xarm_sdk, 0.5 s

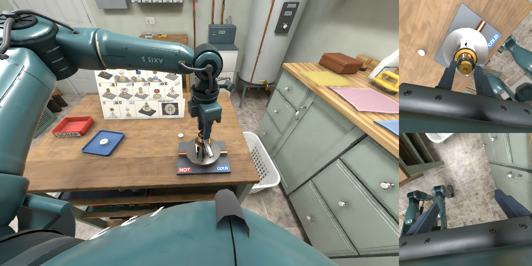R 311 -439 256, 0 0 -100, 0 -100 0, 110. L 420 52 157, -1 1 -100, -85 -52 0, 36. Base. Head 10 46. Camera 109 14 469, 69 12 -72, 17 -99 0
right.set_servo_cartesian([311.0, -438.5, 255.6, -180.0, 0.0, 0.0])
right.set_gripper_position(850)
left.set_servo_cartesian([420.2, 52.5, 157.3, 179.7, 0.6, -58.8])
left.set_gripper_position(275)
base.move(0.0, 0.0, 0.0)
head.move(9.7, 45.7)

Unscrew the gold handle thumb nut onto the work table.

right.set_servo_cartesian([311.0, -438.3, 255.7, -180.0, 0.0, 0.0])
left.set_servo_cartesian([420.3, 52.7, 157.0, 179.2, 0.1, -122.6])
base.move(-0.2, 0.1, 0.0)
